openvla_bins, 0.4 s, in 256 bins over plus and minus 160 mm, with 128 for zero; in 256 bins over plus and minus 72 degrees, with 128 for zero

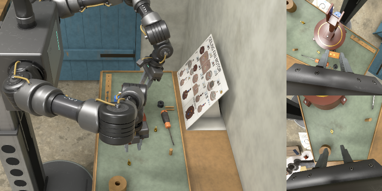R -41 204 1422, -4 73 69, 97 -13 19, 39. L 2 -44 1586, -37 72 58, -34 -69 64, 33. Base. Camera 1294, 4 -73 -69

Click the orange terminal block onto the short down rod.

128 128 128 128 128 128 90 98 168 115 121 143 153 66 128 128 128
